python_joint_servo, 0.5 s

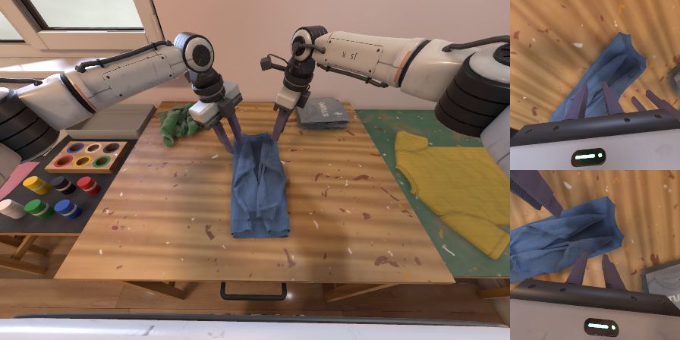R joints 97 10 -104 50 -72 75 -29, 625 -67 917, 8 16 -98, 91 -41 1, 35. L joints 86 23 -83 74 91 -83 -77, 561 69 921, 5 -22 -97, 78 -59 17, 35. Torso joints 341. Base. Camera 146 1 1305, 63 1 -77, 1 -100 0
right.servo_j([1.688, 0.179, -1.820, 0.869, -1.255, 1.312, -0.499])
right.gripper.move(0.035)
left.servo_j([1.509, 0.401, -1.444, 1.291, 1.590, -1.452, -1.351])
left.gripper.move(0.035)
torso.move(0.341)
base.move(0.000, 0.000, 0.000)

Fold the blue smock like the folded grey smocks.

right.servo_j([1.653, 0.149, -1.791, 0.787, -1.241, 1.357, -0.765])
left.servo_j([1.507, 0.295, -1.444, 1.054, 1.587, -1.486, -1.126])
